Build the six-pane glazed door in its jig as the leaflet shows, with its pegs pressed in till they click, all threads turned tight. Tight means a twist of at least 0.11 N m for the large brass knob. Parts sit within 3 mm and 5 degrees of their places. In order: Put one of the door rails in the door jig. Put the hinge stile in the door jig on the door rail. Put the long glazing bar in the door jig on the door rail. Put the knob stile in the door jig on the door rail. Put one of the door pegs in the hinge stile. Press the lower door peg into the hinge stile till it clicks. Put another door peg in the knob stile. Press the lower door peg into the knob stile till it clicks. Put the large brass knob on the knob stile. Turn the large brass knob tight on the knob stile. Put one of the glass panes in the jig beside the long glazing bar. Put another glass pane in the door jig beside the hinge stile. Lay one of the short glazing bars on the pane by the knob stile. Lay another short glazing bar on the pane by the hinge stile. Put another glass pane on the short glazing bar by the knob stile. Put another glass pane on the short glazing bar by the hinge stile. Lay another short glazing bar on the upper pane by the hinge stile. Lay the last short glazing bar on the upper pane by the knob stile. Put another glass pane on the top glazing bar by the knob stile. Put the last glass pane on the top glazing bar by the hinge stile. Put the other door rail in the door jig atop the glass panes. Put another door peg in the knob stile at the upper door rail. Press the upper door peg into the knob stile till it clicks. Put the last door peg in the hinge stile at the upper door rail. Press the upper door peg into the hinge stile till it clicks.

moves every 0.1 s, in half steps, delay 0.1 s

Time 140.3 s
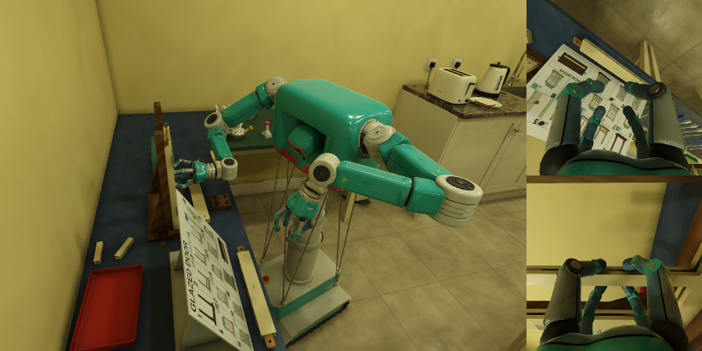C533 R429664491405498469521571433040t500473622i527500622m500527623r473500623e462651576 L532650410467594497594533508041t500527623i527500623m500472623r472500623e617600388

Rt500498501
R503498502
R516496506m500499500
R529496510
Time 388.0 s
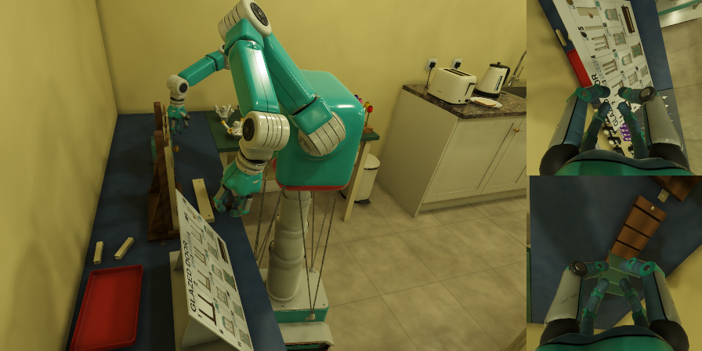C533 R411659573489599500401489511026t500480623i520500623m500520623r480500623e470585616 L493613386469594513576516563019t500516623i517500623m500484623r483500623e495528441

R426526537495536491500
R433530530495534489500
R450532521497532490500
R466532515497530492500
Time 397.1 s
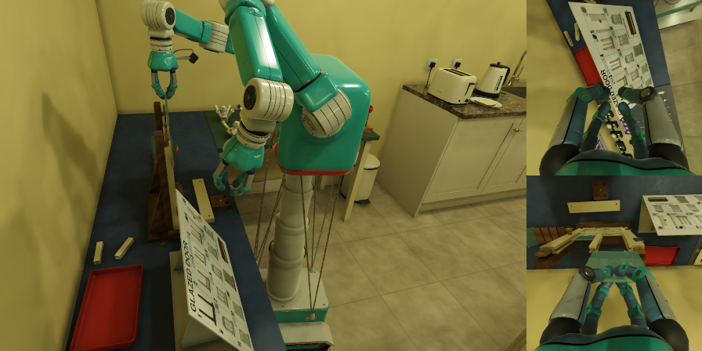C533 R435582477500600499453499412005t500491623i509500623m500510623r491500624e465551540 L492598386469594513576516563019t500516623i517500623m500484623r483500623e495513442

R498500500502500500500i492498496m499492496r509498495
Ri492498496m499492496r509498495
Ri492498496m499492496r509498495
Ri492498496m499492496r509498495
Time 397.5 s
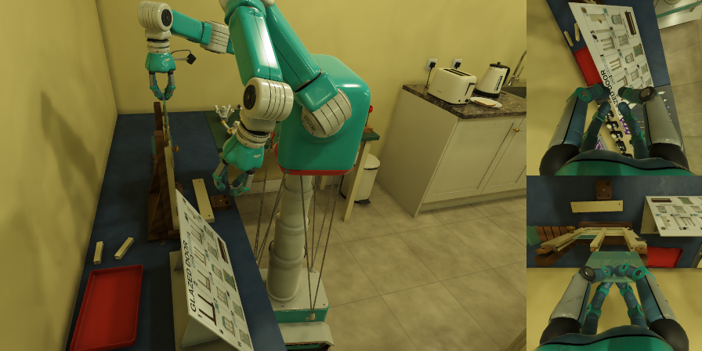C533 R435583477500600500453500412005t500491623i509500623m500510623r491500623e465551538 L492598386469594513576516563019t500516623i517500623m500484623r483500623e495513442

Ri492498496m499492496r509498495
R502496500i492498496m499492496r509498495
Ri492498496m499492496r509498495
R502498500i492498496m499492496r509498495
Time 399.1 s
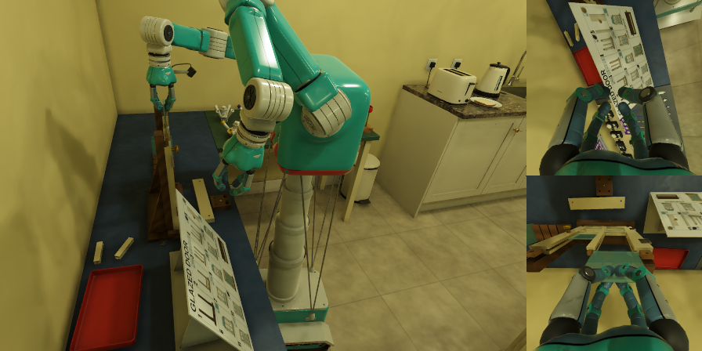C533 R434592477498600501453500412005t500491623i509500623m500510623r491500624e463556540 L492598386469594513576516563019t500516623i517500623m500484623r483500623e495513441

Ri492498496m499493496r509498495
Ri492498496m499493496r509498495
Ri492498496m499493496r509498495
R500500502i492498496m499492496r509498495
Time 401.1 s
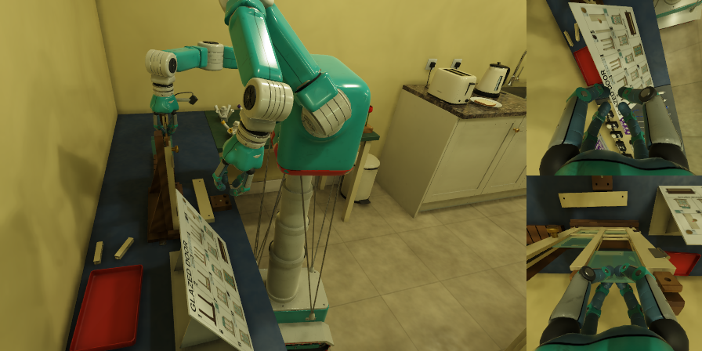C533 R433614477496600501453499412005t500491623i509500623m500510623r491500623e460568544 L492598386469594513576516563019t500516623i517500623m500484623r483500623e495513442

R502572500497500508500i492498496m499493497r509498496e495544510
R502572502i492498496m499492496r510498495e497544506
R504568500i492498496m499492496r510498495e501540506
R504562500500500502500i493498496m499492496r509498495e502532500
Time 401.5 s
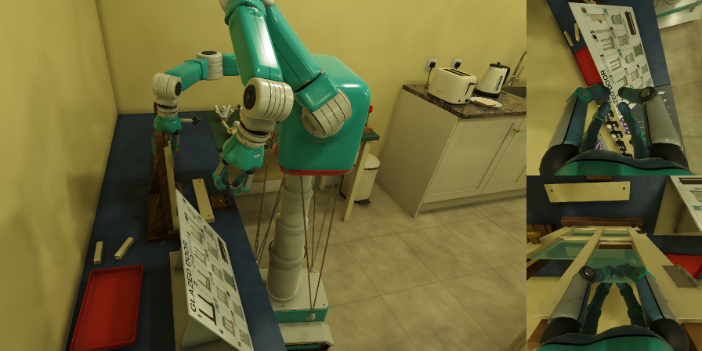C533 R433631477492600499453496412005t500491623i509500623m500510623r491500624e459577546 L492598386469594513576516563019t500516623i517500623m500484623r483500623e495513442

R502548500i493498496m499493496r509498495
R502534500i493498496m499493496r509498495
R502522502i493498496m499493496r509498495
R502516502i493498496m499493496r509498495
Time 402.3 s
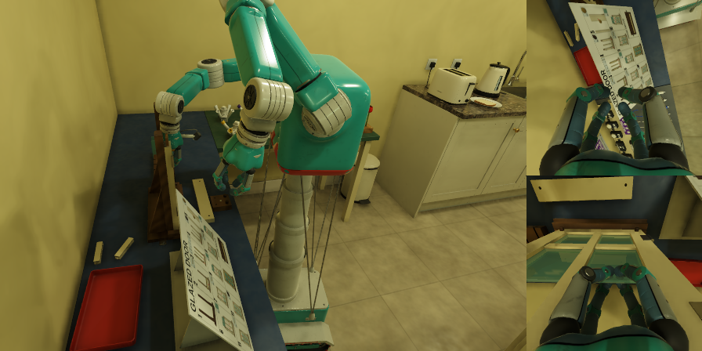C533 R433643477491600499453495412005t500491623i509500622m500510623r491500623e460584546 L492598386469594513576516563019t500516623i517500623m500484623r483500623e495513441

Rt500504498i495498498m499495498r507498497
Rt500501499i498499499m500498499r502499499
Rt500499500i501500500m500501500r499500500
Rt500498500i502500500m500502500r498500500
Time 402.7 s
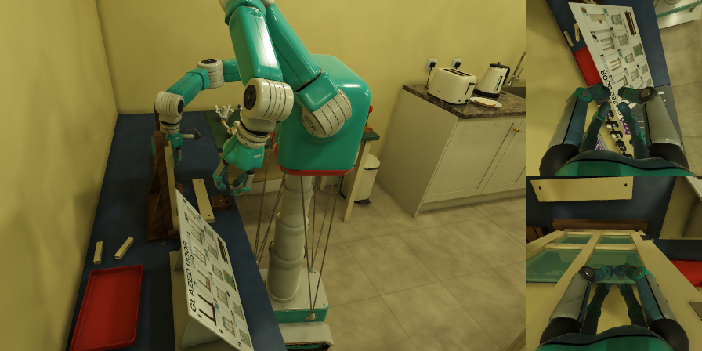C533 R433643477491600499453495412007t500490623i510500623m500511623r490500624e460584546 L492598386469594513576516563019t500516623i517500623m500484623r483500623e495513441

Rt500497500i503500500m500503500r497500500
Rt500496500i505500500m500504500r496500500
Rt500494500i507500500m500506499r493500499
R502498500i505500500m500504499r495500499
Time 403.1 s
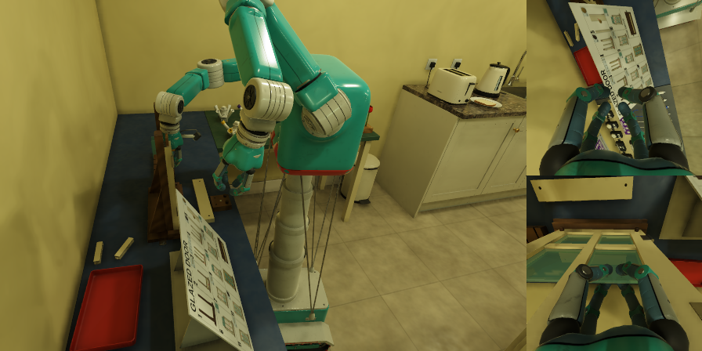C533 R433643477491600499453495412013t500487623i513500623m500513623r487500624e460584546 L492598386469594513576516563019t500516623i517500623m500484623r483500623e495513441

Ri502500500m500503500
Rt500499500r499500500
R502494500
R504482500
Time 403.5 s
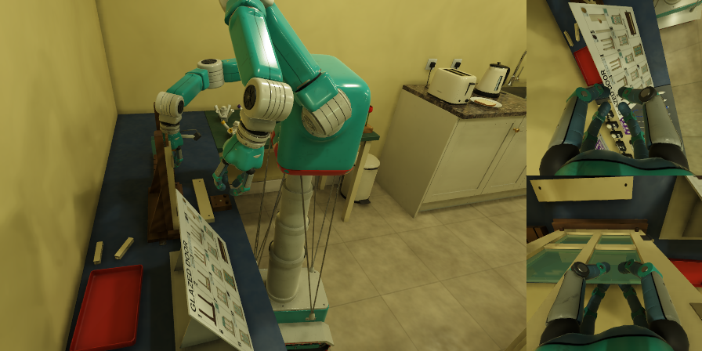C533 R433643477491600499453495412021t500483623i516500623m500517623r483500623e460584546 L492598386469594513576516563019t500516623i517500623m500484623r483500623e495513441

R506466501
R514460503
R527460509
R545460514
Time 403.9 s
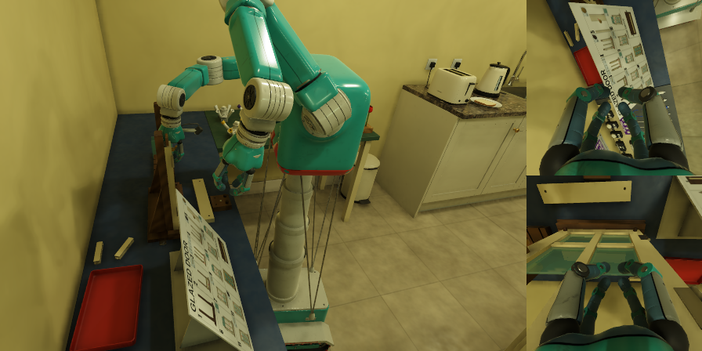C533 R435637478491600499453495412021t500483623i516500623m500517623r483500623e459582547 L492598386469594513576516563019t500516623i517500623m500484623r483500623e495513441

R557460517
R551468515
R537478509
R520488504
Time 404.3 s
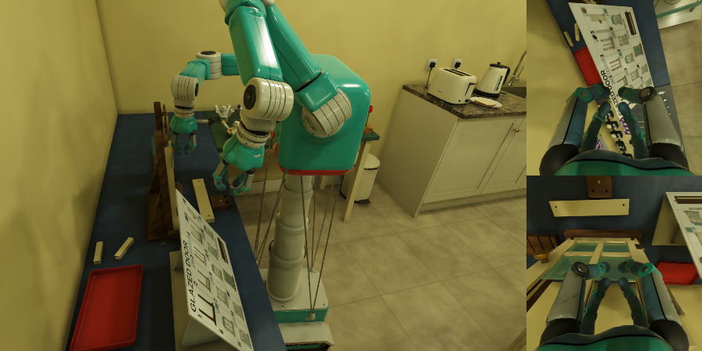C533 R446629481491600499453495412021t500483623i516500623m500517623r483500623e458578553 L493598386469594513576516563019t500516623i517500623m500484623r483500623e495513441

hold
hold
hold
hold
R513496513500498502500t500491500i509500500m500509500r491500500
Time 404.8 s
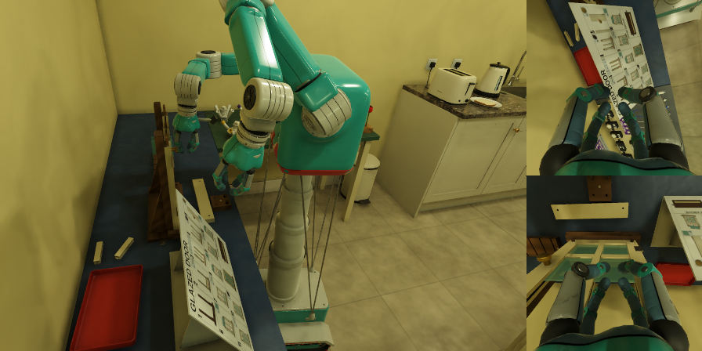C533 R447629481491600500453495412021t500483623i516500623m500517623r483500623e457578553 L492598386469594513576516563019t500516623i517500623m500484623r483500623e495513441

R525494530498498504500t500489500i511500500m500511500r489500500
R539494552498498504500
R554496569500498504500e492494568
R561498582500498504500m500502500
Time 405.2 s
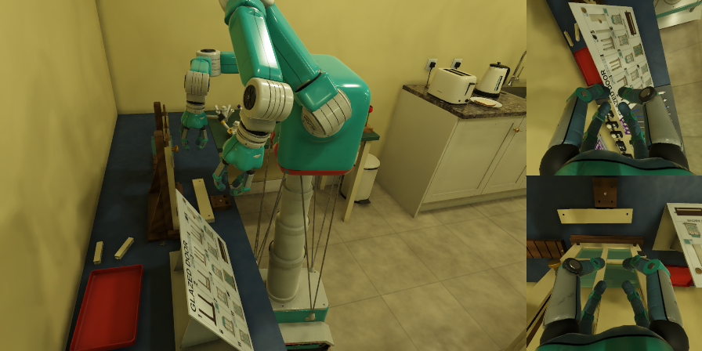C533 R453628489488599498455493411040t500473623i526500623m500526623r474500623e456578560 L492598386469594513576516563019t500516623i517500623m500484623r483500623e495513441

R564498590
R562500594
R557502596500500500500
R546502593
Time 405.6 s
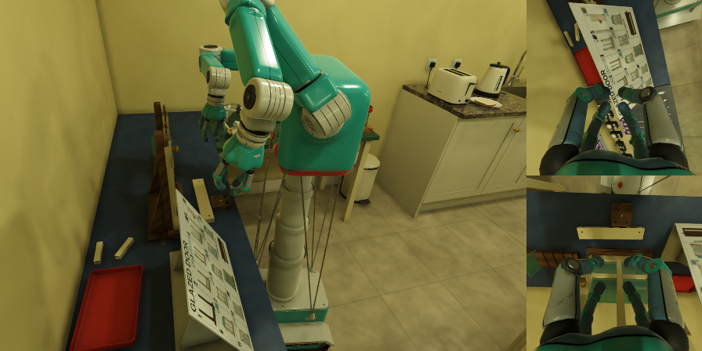C533 R467629511486599498455492411042t500472623i527500623m500528623r472500623e457578582 L492598386469594513576516563019t500516623i517500623m500484623r483500623e496514442

R534498586502502498500
R522494562505504492500
R511492537505504490500
R505494516 L502498498
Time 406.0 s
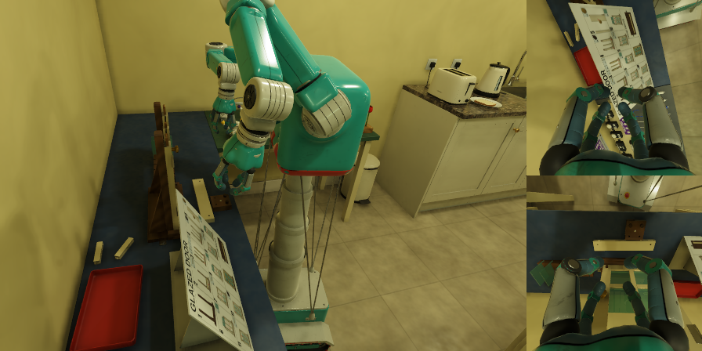C533 R472629525490599500453495412042t500472623i527500623m500528623r472500623e460578595 L493598386469594513576516563019t500516623i517500623m500484623r483500623e496514442

R502496504
hold
hold
B500500502
B500500506
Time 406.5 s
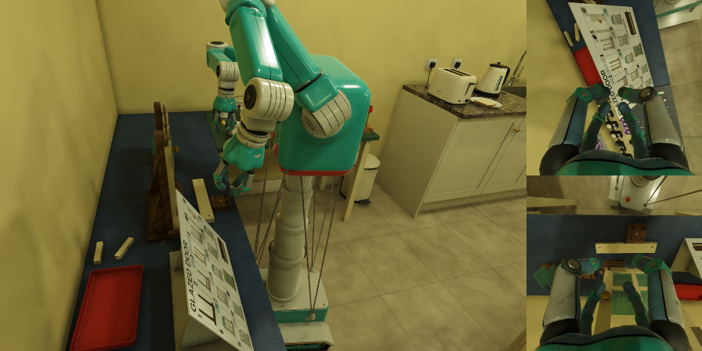C533 R472629526490600500453496412042t500472623i527500623m500528623r472500623e460578595 L493598386469594513576516563019t500516623i517500623m500484623r483500623e496513442

B499500514
B499500523
B498501530
L504498499 B498502536
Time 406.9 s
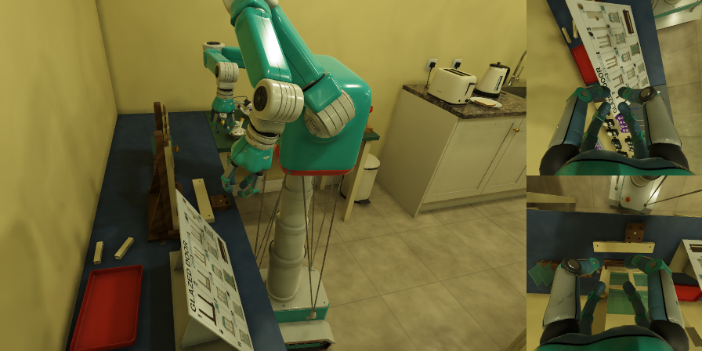C533 R472629522490600500458496409042t500472623i527500623m500528623r472500623e455578591 L500598384468594511572516567019t500516623i517500623m500484623r483500623e500513439

B498503542
R498498498 B497504549
B496505556
L504496501 B496506562
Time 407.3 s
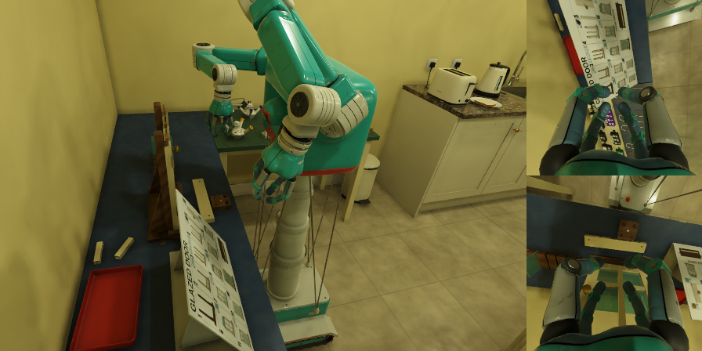C533 R470629514491600499469496405042t500472623i527500623m500528623r472500623e448578583 L514598380467594508564516575019t500516623i517500623m500484623r483500623e506513436

B496508567
B496510573
B496511578
L502498501 B496514581
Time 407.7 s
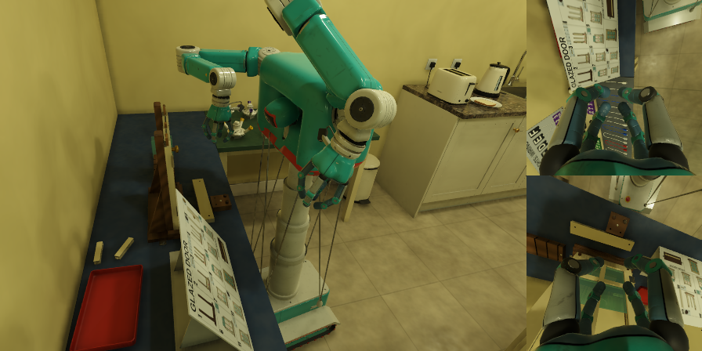C533 R470629499491600497490496401042t500472623i527500623m500528623r472500623e433578559 L542598377466594501546516587019t500516623i517500623m500484623r483500623e524513430

R503498499500498500500 L503498499 B496516583
B496518586
B496520591
B497522594
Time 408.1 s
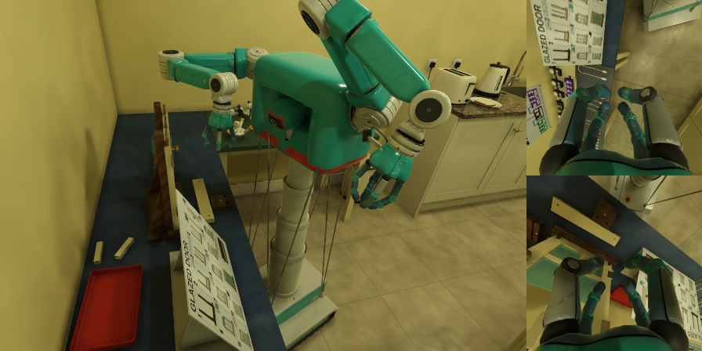C533 R475629483492600495513496401042t500472623i527500623m500528623r472500623e424578533 L572598381467594493525516595019t500516623i517500623m500484623r483500623e542513428

B499525595
B499527594
R500498497 B500529588
B500531584
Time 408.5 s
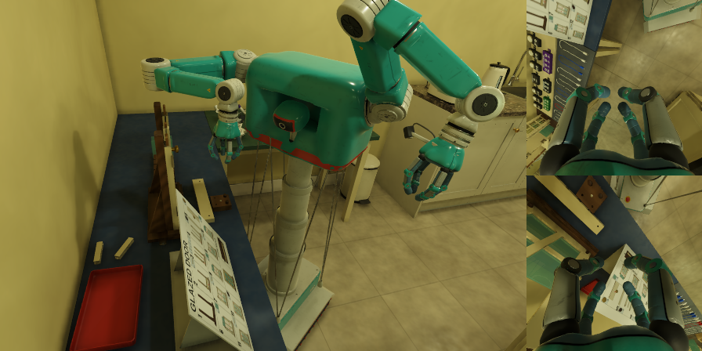C533 R483629465494600493540496408042t500472623i527500623m500528623r472500623e421578499 L604598394470594484498516599019t500516623i517500623m500484623r483500623e563513431

B500535574
B499537566
B499539570
B499541567
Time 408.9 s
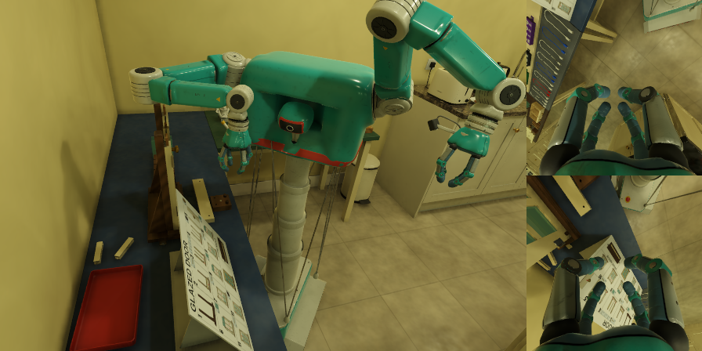C533 R493629452496600492560496420042t500472623i527500623m500528623r472500623e425578471 L627598410474594478476516596019t500516623i517500623m500484623r483500623e579513436

B499543557
B499546550
B498547548
B498549541
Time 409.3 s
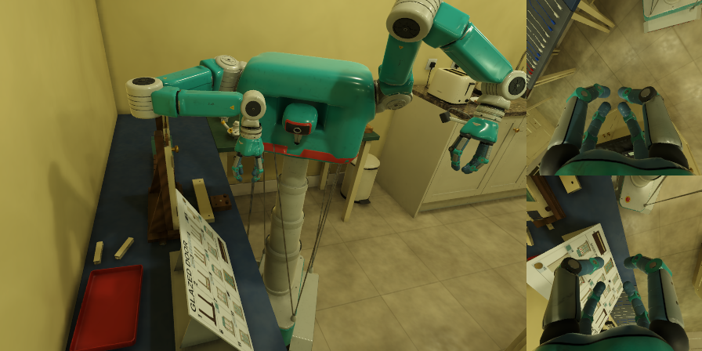C533 R501629443497600491572496430042t500472623i527500623m500528623r472500623e430578454 L640598423478594474461516591019t500516623i517500623m500484623r483500623e587513441

B497551537
L500498500 B497552533
R498498502500502500500 B497553529
B498554521
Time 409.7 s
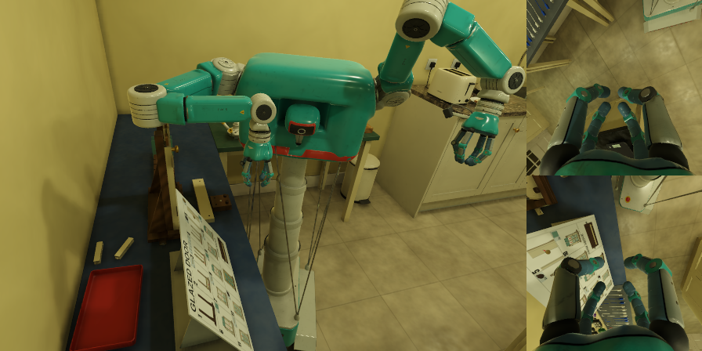C533 R508629438498600491579496439042t500472623i527500623m500528623r472500623e437578437 L649598434482594471451516585019t500516623i517500623m500484623r483500623e595513446

L500498498 B498556510
L500498498 B498557498
hold
hold
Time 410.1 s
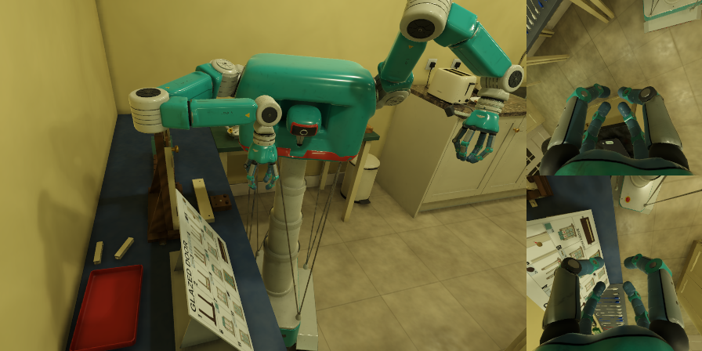C533 R510629436498600491581496441042t500472623i527500623m500528623r472500623e439578433 L651598435482594471448516584019t500516623i517500623m500484623r483500623e596513447

hold
hold
hold
hold
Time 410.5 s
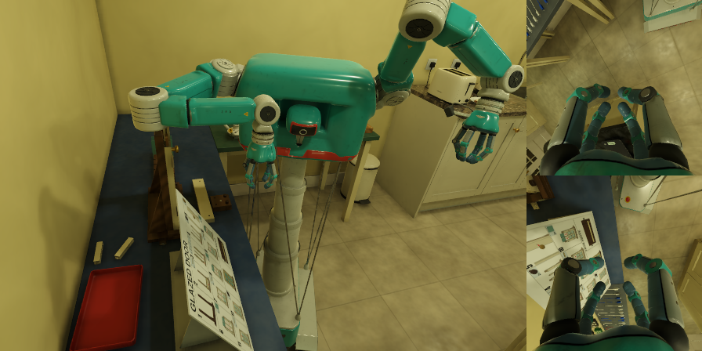C533 R509629437498600491580496440042t500472623i527500623m500528623r472500623e438578435 L650598435482594471450516585019t500516623i517500623m500484623r483500623e595513446

hold
R498498500498496502500 B500500500
R492496497496488504500
R471494486494480506500
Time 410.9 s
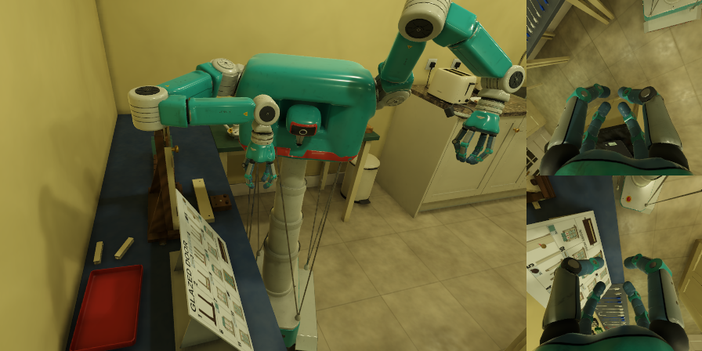C533 R507628437497599490580496440042t500472623i527500623m500528623r472500623e438577436 L649598432481594471451516586019t500516623i517500623m500484623r483500623e595513445

R452494472493476509500 L504498506
R430490469493474509500
R409488464495474510500 L498496506
R399488461497476508500
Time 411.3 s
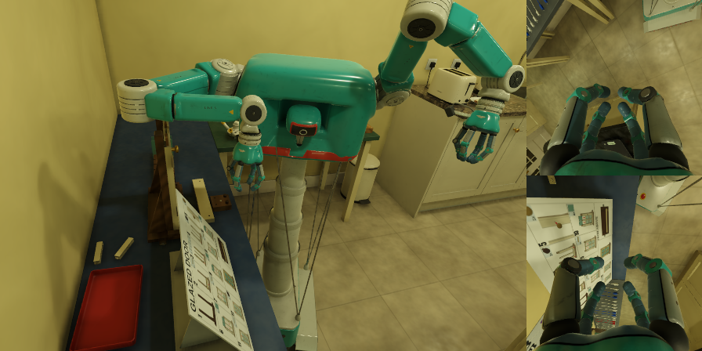C533 R496627430494599485590499457042t500472623i527500623m500528623r472500623e429575440 L650598435482594471450516585019t500516623i517500623m500484623r483500623e596513446

R399488461499478508500
R397490467499478508500 L502498498
R398492475498478506500
R394494479498478506500
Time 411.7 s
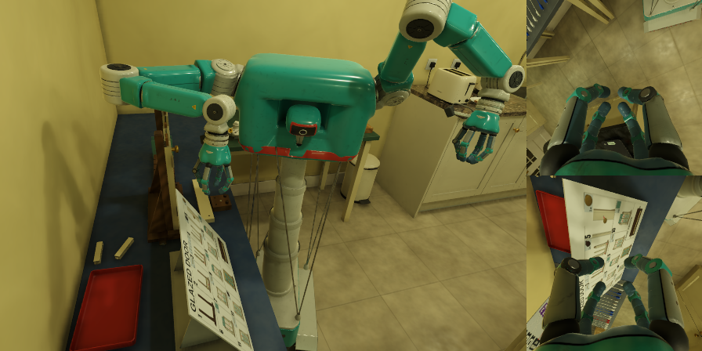C533 R474626422491598482596504473042t500472623i527500623m500528623r472500623e413570456 L650598434482594471450516585019t500516623i517500623m500484623r483500623e596513446

R392498481500480506500 L498498502
R395504485502478506500
R395510491502478506500 L500498500
R396518499502478506500
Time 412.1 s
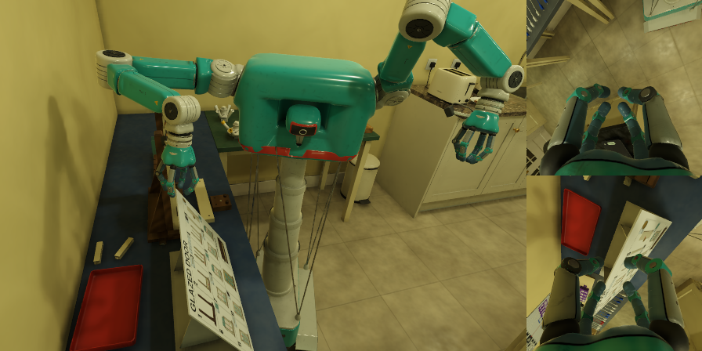C533 R448627418490598482599508491042t500472623i527500623m500528623r472500623e402566477 L650598434482594471449516585019t500516623i517500623m500484623r483500623e595513446

R396528503502476506500
R400538509504476504500
R407548514506476504500
R415560520506476504500
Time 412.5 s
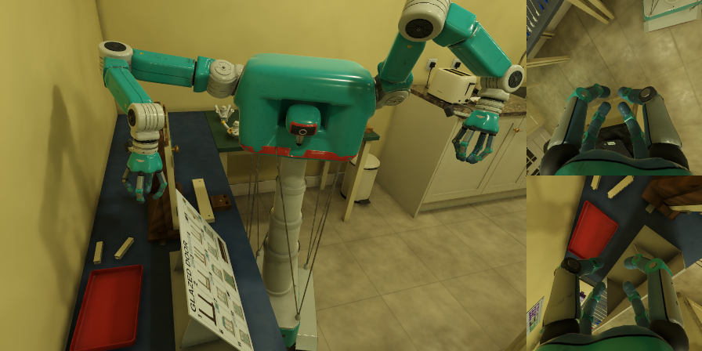C533 R429633419491598483599510506042t500472623i527500623m500528623r472500623e399564487 L650598434482594471450516585019t500516623i517500623m500484623r483500623e595513446

R423570523506476502500
R434576527506476502500
R444584528506476502500
R456588525508478499500e498522494
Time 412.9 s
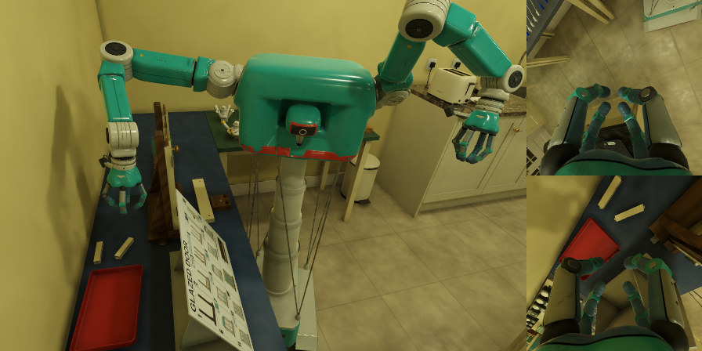C533 R413649423492599486596511524042t500472623i527500623m500528623r472500623e397566493 L650598434482594471450516585019t500516623i517500623m500484623r483500623e595513446

R462594527510478499500
R470596524508476499500
R476598524510476497500
R483592521510476495500
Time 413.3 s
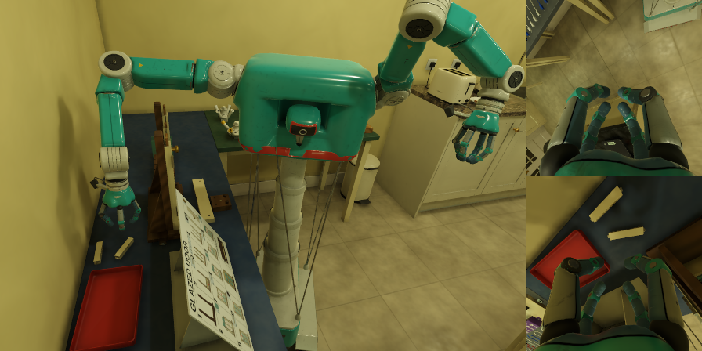C533 R406670429495600492591508541042t500472623i527500623m500528623r472500623e397573490 L650598434482594471449516585019t500516623i517500623m500484623r483500623e595513446

R489580515510478495500
R495554508508482497500
R498530504506486498500
R500512502
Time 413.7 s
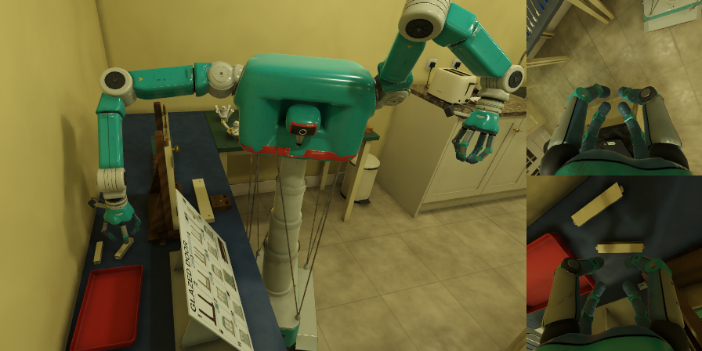C533 R403686431499600498584502555042t500472623i527500623m500528623r472500623e398583486 L650598434482594471449516585019t500516623i517500623m500484623r483500623e595513446

R500502502
R500498500500500500500
hold
hold
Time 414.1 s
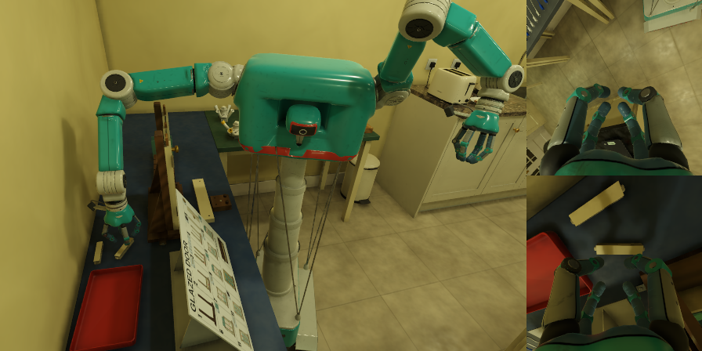C533 R403687431500600499583501556042t500472623i527500623m500528623r472500623e398585485 L650598434482594471449516585019t500516623i517500623m500484623r483500623e595513446

hold
R494508502
R488522505
R484536507
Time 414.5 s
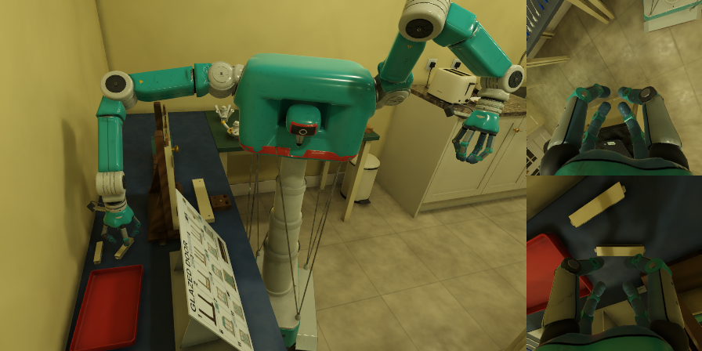C533 R403688431500600499583501556042t500472623i527500623m500528623r472500623e399586485 L650598434482594471449516585019t500516623i517500623m500484623r483500623e595513446

R482544505
R488544503
R494538502
R496530502
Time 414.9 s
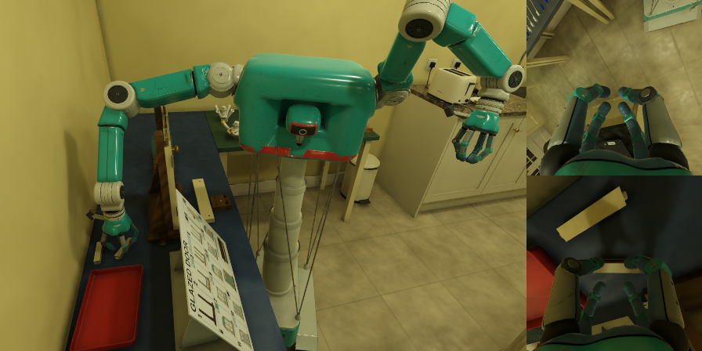C533 R400698432500600499583501556042t500472623i527500623m500528623r472500623e400592483 L650598434482594471450516585019t500516623i517500623m500484623r483500623e595513446

R498524502
R500514500
hold
hold
